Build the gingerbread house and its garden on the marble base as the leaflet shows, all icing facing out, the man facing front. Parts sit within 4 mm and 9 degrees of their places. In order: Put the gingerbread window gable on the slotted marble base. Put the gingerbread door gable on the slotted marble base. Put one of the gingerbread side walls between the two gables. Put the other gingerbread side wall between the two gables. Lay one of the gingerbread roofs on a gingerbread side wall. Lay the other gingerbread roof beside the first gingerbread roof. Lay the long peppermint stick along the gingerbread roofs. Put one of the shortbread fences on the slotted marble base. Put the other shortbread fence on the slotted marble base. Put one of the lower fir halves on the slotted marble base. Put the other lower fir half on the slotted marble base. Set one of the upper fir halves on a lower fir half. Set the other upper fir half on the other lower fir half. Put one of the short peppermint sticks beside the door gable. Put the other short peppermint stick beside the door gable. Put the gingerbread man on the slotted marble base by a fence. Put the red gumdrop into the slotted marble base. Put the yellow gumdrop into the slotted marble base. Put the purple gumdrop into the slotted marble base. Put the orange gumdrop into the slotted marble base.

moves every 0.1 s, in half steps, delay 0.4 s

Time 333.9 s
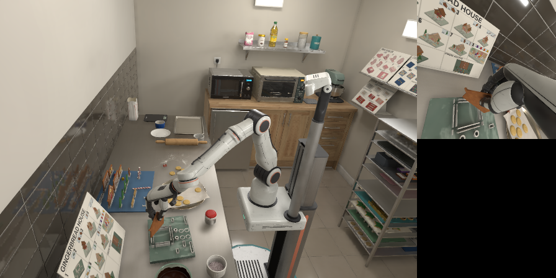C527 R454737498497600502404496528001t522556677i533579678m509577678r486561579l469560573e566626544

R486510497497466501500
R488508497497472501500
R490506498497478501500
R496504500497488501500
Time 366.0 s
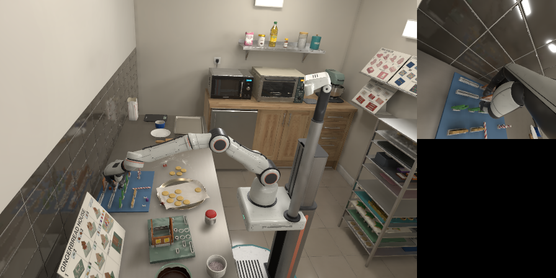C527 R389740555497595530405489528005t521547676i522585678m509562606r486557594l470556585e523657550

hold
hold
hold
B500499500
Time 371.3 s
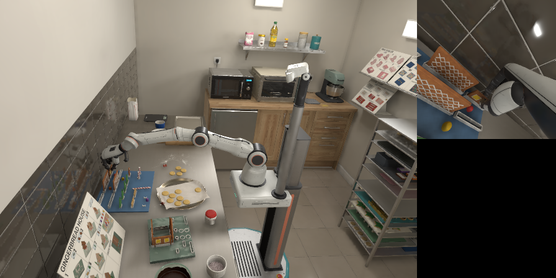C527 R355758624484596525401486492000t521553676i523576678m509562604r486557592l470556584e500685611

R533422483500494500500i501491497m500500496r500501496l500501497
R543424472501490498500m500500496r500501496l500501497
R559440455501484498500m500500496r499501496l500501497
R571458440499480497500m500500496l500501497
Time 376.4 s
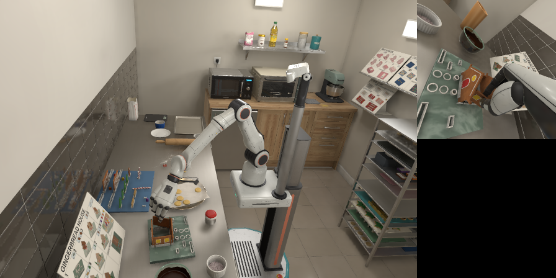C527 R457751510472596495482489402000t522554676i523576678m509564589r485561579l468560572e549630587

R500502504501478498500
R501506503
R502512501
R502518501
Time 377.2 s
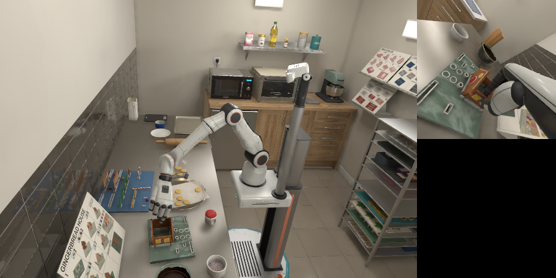C527 R457754510477596485519489402000t522554676i523576678m509564589r485561579l468560572e538637586

hold
Rt501507498i501494498
Rt500502499i500498499
Rt500499500i500501500
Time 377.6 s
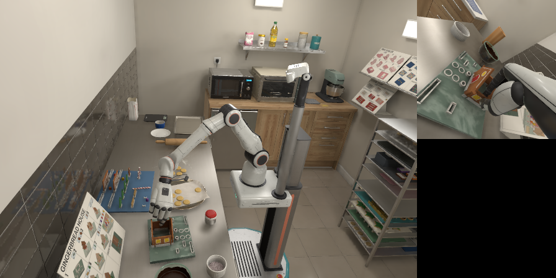C527 R457757510477596485518489402000t522554676i523576678m509564589r485561579l468560572e537637586

Rt500499500i500501500
Rt500498500i500502500
Rt500498500i499502500
Rt500497500i499504500
Ri499505500m500499502r500499502l500499502
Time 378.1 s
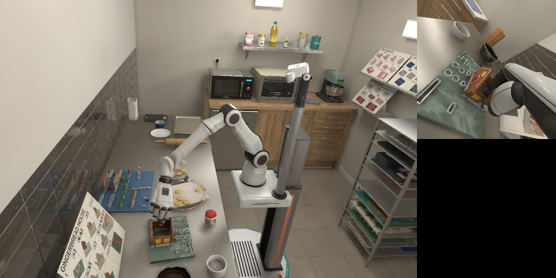C527 R457756510477596485518489402000t521552676i523577678m509564589r485561579l468560572e537637586

Rt500499500m500500503l500500504
Rm500499510r500497508l501498505
Ri500502500m500499506r500498505l502497508
R501498503m500499510r501496506
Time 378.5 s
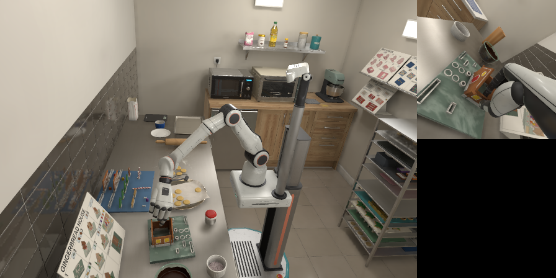C527 R457756510477596485518489402001t521550676i523580678m509563589r485561579l468560572e537637586

R500496504m500500508r501497505l500499503
R500478504l500500503
R501458503r500500503
R498448506499500504500
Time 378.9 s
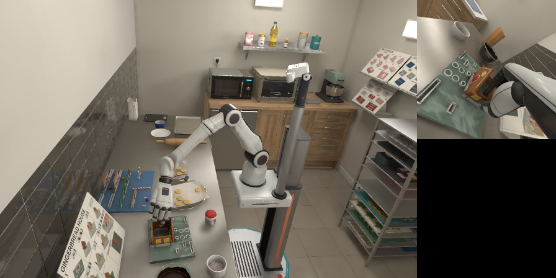C527 R457756510477596485518489402002t521549676i523584678m509562597r486558586l469557580e537637586

R491450512500500506500r500501502l501499501
R475460531501502507500l501499501
R458472552501504509500r500501502
R445480573501504509500
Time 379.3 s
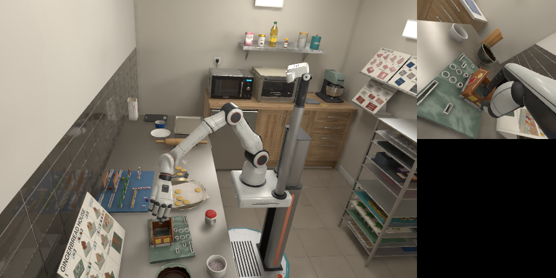C527 R456751510476596485519489402002t521549676i523584678m509562605r486555591l469556584e539636587

R439484583501502509500
R437488587503502510500
R437490587503504510500
R438488585503504510500
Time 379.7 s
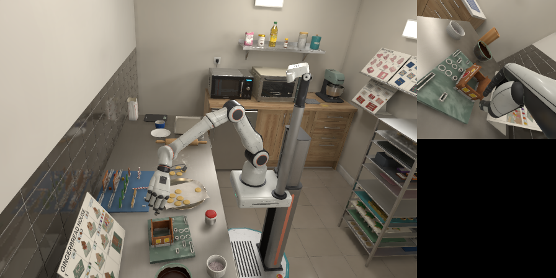C527 R449743518470594485517490402002t521549676i523584678m509562605r486556593l470555585e542633591

R436488584503504510500t500496500i499504500
R436492584503504510500t500490500i499510500
R437492587502504512500t500485500i499515500
R437492587502502512500t500482500i499517500
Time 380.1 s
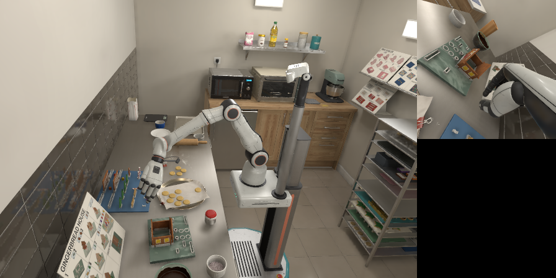C527 R433740539462592487516493402002t521549676i523584678m509562605r486557594l470555585e537635598

R435492586503502510500t500482500i499518500
R435496582503504510500t500482500i499518500
R433496581503504510500t500482500i500518500
R431498580503504510500t500482500i500517500
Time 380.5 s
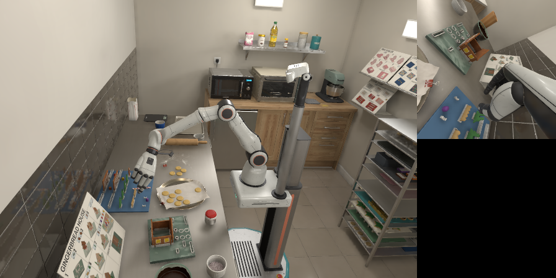C527 R418738558455589488515495401024t521535676i522598678m509562605r486557594l470555585e531638604

R432502578503504510500t500482500i500517500
R429506575502504512500t500483500i500516500
R424512571502504512500t501487501i501511501
R419522562503504510500t500489500
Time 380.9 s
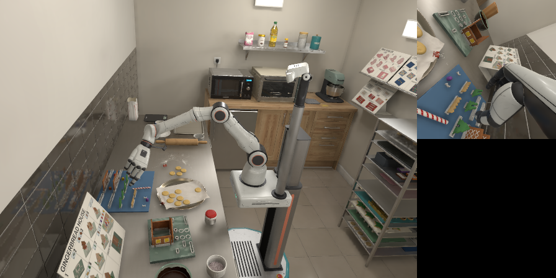C527 R403738576450586491513497401058t521512676i521621678m509562605r486557594l470555585e523646611

R422532549503504510500i500506500
R432536529
R453532509
R475518497
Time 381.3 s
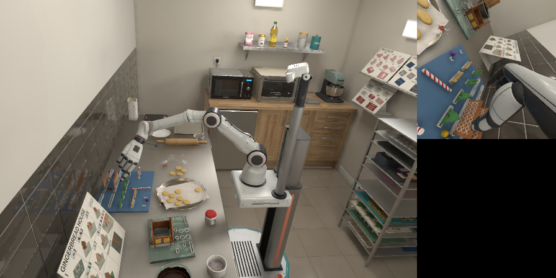C527 R388740590445583493511498401084t521494677i521638678m509562605r486557594l470555585e515655616

R493504495
R501496496500500504500
hold
hold
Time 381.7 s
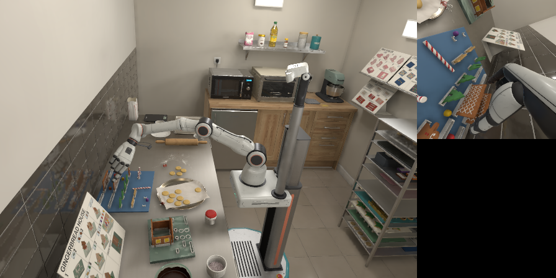C527 R374748596443582494510499400091t521490676i521643678m509562605r486557594l470555585e504675619

hold
hold
R503498499
R503498497
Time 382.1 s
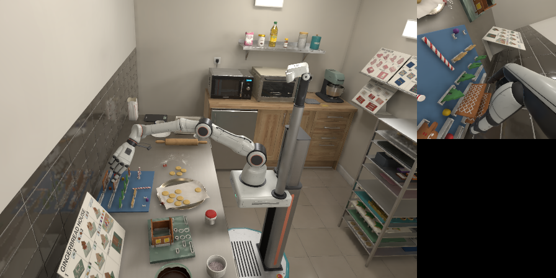C527 R374748596442581494510500400091t521490676i521643678m509562605r486557594l470555585e505674619

hold
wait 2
R502522501502500501500
R502546501
R502554501
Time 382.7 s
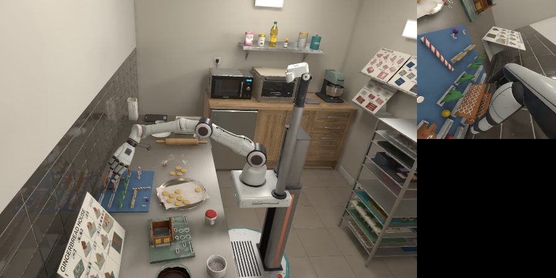C527 R374748595442581494510500400091t521490676i521643678m509562605r486557594l470555585e505673618

R502542501500500500500
R504524501
hold
hold
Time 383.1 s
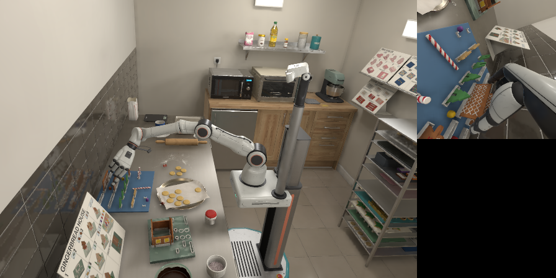C527 R374754595442581495510501400091t521490676i521643678m509562605r486557594l470555585e504675618

Rt500503500i500498500
Rt500506500i500496500
Ri500498500
Rt500505500i500506498
